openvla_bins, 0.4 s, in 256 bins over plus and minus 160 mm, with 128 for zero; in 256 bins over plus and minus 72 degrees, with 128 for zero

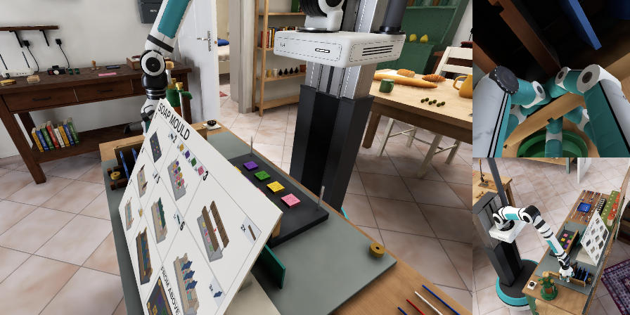R -259 -59 825, -5 87 48, -51 -44 74, 18, tips 0 -11 138, 11 -11 140, 7 18 142, -9 18 143, -10 -11 140. Base. Camera 441, 0 -86 -52

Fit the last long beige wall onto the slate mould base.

128 124 126 128 128 128 6 128 128 128 129 129 129 128 128 128 127 128 128 128 128 128 128 128 128
